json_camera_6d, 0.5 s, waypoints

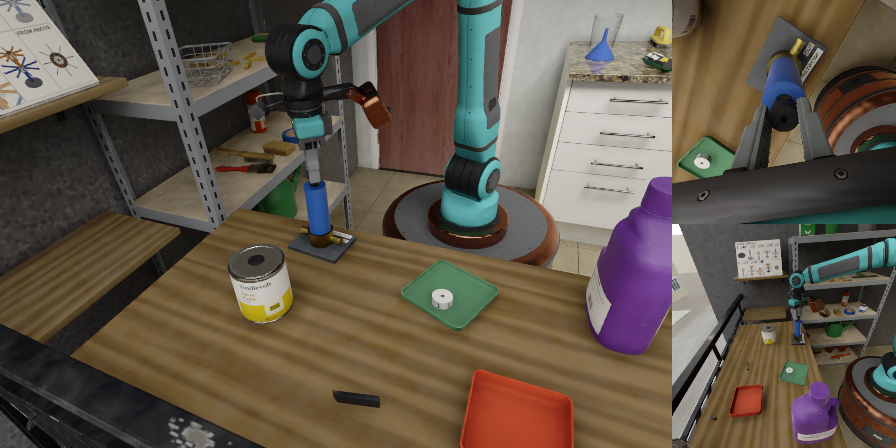R -45 -101 793, 9 82 56, -21 -54 82, 25. Camera 542, -9 -82 -57
{"arm": {"position": [-0.045, -0.101, 0.793], "rotation": [-0.974, 0.187, -0.125, -0.208, -0.540, 0.816], "gripper": 0.025}}

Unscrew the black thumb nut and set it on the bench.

{"arm": {"position": [-0.046, -0.102, 0.793], "rotation": [-0.867, 0.343, -0.363, -0.491, -0.458, 0.741], "gripper": 0.019}}
